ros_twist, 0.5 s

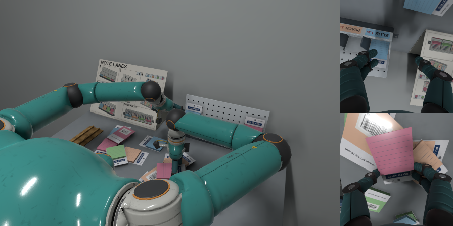R 407 -117 36, 2 1 -100, 95 31 2, 70, tips 0 -44 146, 12 43 147, -12 42 147. L 608 2 143, 64 -1 -77, -8 99 -8, 82, tips 0 50 145, 12 -49 147, -12 -49 147. Base. Camera -161 -363 690, 76 36 -54, 43 -90 -1

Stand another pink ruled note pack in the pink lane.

right_twist: {linear: {x: 0.005, y: -0.004, z: 0.045}, angular: {x: 0.00, y: -0.03, z: 0.04}}
right_gripper: {position: 0.055}
right_thumb: {thumb_x: 0.000, thumb_y: 0.000, thumb_z: 0.000}
right_index: {index_x: 0.000, index_y: 0.000, index_z: 0.000}
right_middle: {middle_x: 0.000, middle_y: 0.000, middle_z: -0.002}
left_twist: {linear: {x: 0.000, y: 0.000, z: 0.000}, angular: {x: 0.00, y: 0.00, z: 0.00}}
left_gripper: {position: 0.083}
left_thumb: {thumb_x: 0.000, thumb_y: 0.000, thumb_z: 0.000}
left_index: {index_x: 0.000, index_y: 0.000, index_z: 0.000}
left_middle: {middle_x: 0.000, middle_y: 0.000, middle_z: 0.000}
cmd_vel: {linear: {x: 0.000, y: 0.000}, angular: {z: 0.000}}
